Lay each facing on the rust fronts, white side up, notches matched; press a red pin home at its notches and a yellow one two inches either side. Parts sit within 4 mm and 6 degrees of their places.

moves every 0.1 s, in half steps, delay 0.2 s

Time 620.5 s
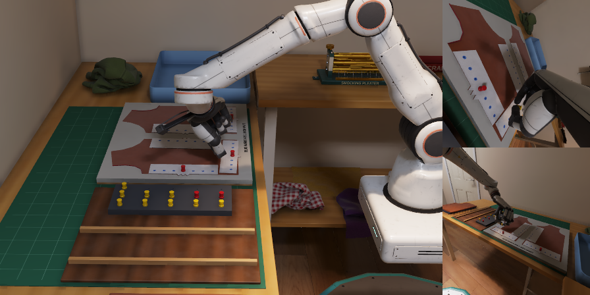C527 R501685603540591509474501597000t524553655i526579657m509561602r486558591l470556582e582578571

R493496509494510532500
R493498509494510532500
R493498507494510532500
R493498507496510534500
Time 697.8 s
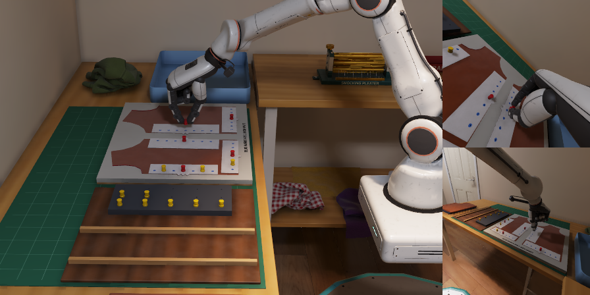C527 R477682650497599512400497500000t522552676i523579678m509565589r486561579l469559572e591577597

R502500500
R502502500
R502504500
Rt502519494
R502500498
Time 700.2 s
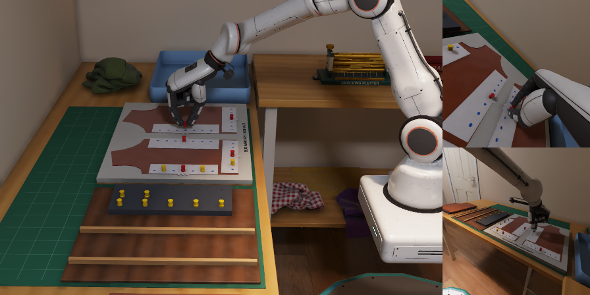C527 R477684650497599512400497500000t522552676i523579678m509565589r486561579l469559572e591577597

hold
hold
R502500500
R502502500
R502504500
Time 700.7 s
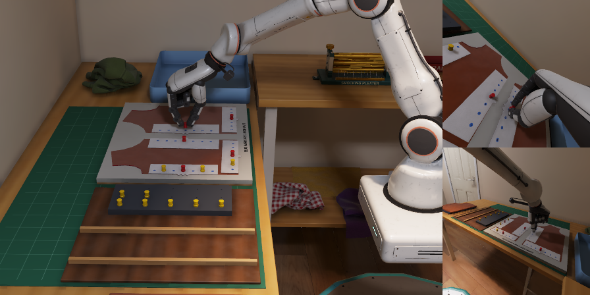C527 R477684650497599512400497500000t522552676i523579678m509565589r486561579l469559572e591577597

R502506498
R502506498
R502508498
hold
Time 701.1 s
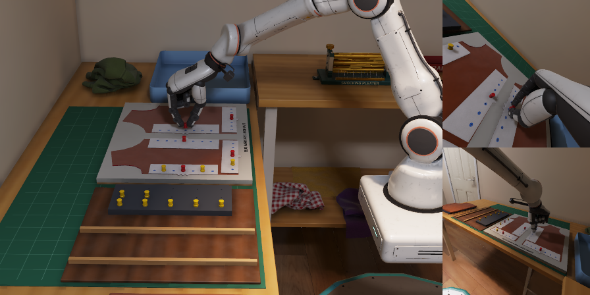C527 R477685650497599512400497500000t522552676i523579678m509565589r486561579l469559572e590577597

hold
hold
Rt501509497i501490497
Rt500499500i500499500
Ri500501500
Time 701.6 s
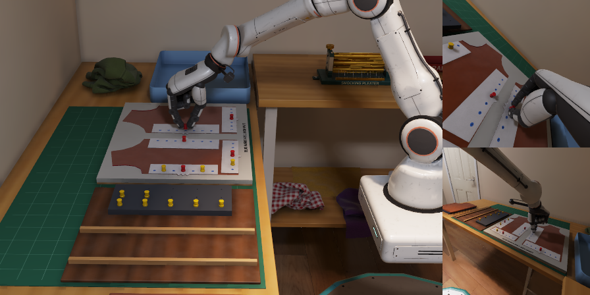C527 R477686650497599512400497500000t522552676i523579678m509565589r486561579l469559572e590578597

Rt500499500i500501500
Rt500499500i500502500
R500500500t500498500i500503500
Rt500497500
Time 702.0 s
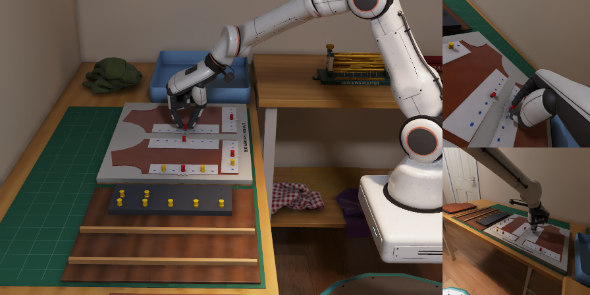C527 R477686650497599512400497500002t522550676i523581678m509565589r486561579l469559572e590578597

hold
Rt500499500i499502500m500499502r500499502l500499502
Ri499502500m500501505r500496504
R502492500498500500500i499502500m500499507r500497508l501497507
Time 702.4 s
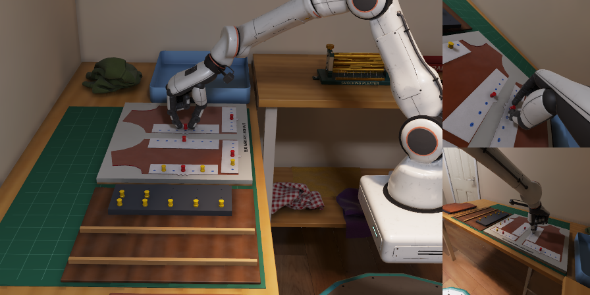C527 R477686650497599512400497500006t522547676i523583678m509564589r486561579l469559572e590578598

R502482500495500495500m499498511r500499506l501498504
R506476503491500493500r500500504l501498508
R514476504489500491500m499501505r500500503
R519480506489500489500m500500503r500500503l501499506
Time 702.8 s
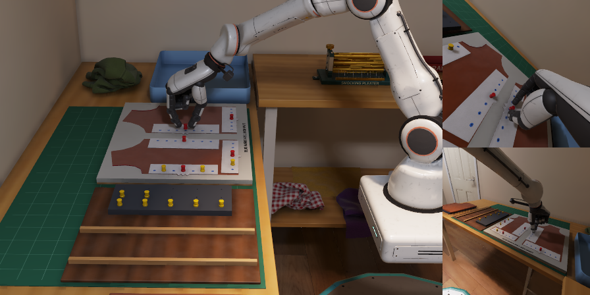C527 R477684650499600509400499500006t522547676i522586678m509562600r486557587l469557578e590578598

R519490506489500489500m500500503r500500503
R516502502491500493500r500500503
R508510499i500501500r500500503
R504516500
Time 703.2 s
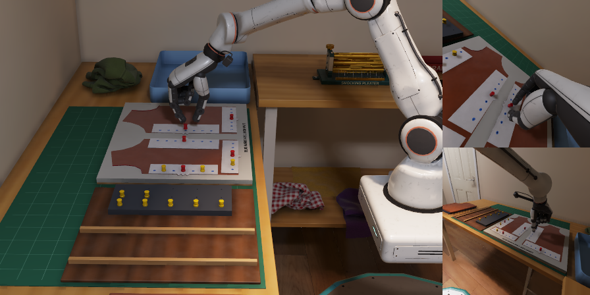C527 R481681651507600501400507500006t522547676i522586678m509562604r486557591l470555584e589579601

R504526500
R504528498
Ri499502500
R506518499500500496500i499503501
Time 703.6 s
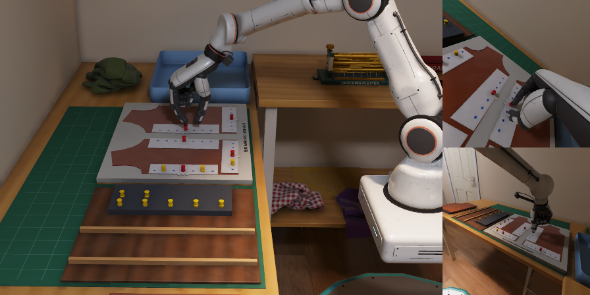C527 R481683651506600500400506500005t522547676i523585678m509562605r486557593l470555585e588580601

hold
hold
R503508490i499504501
R501498476
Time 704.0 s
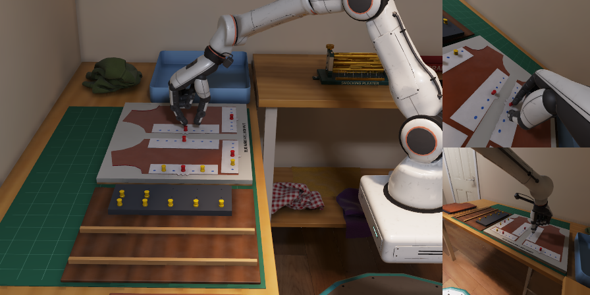C527 R481684651506600500400506500005t522547676i522584677m509562605r486557593l470555585e588580601

R494486453502500498500i499504501
R488476434504500502500
R482470415503500504500i500499500m500499500
R479474405503500504500
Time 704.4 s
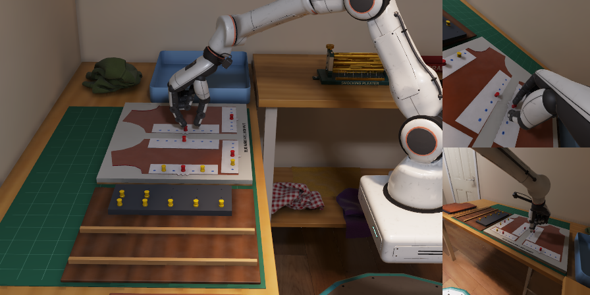C527 R479682644507600501400507500007t522547676i522587678m509563605r486557593l470555585e590577596

R478480399503500504500
R478486397503500504500
R478490397503500504500
R480496399503500504500
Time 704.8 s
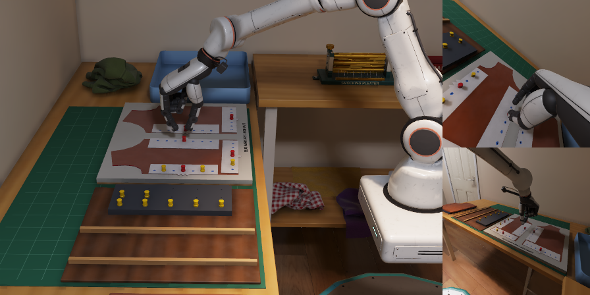C527 R474677624503600504400503500006t522547676i522586678m509562605r486557593l470555585e594573587

R482498399503498504500
R480498397504498502500
R480498397504500502500
R480498399503500504500
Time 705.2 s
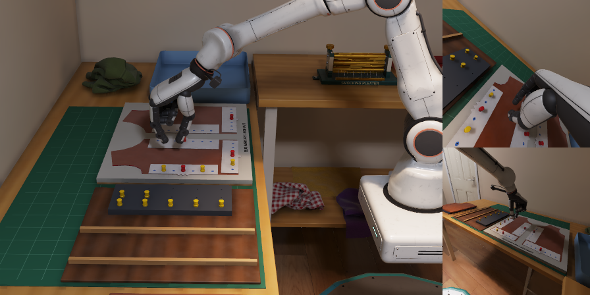C527 R469677601501600508400501500006t522547676i522586678m509562605r486557593l470555585e595572580

R480498399502500504500
R480500401502500504500
R480504401503500504500
R482508403
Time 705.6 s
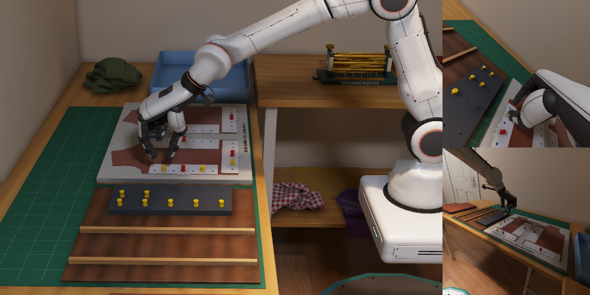C527 R464677579498599511400498500006t522547676i522586678m509562605r486557593l470555585e593572573

R484512415
R488514434500500502500
R495522459
R498524484
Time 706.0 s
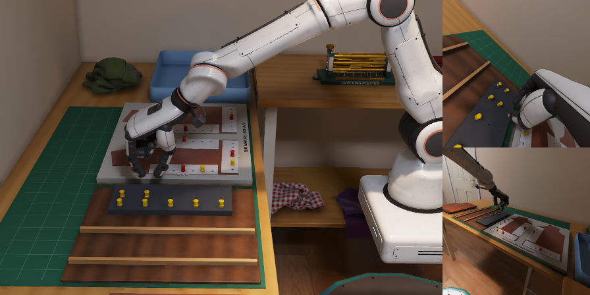C527 R460679560497599513400497500006t522547676i522586678m509562605r486557593l470555585e588575568

R500516498
hold
hold
R502498502
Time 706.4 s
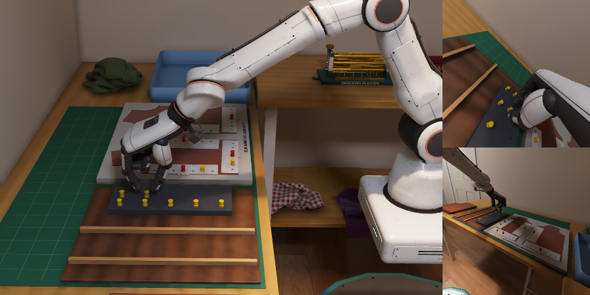C527 R459683556497599513400497500006t522547676i522586678m509562605r486557593l470555585e587576567

hold
hold
R502498502
R502498504
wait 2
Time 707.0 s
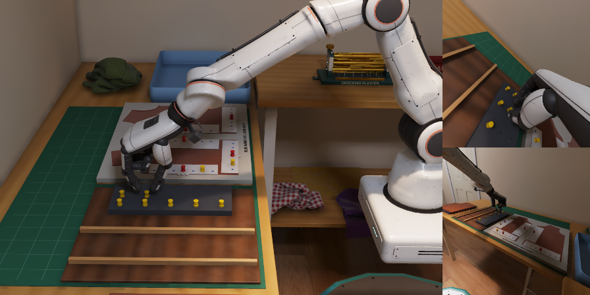C527 R459683556496599513400496500006t522547676i522586678m509562605r486557593l470555585e587576567

hold
R502506502
R502512502
R504514502
R504512500
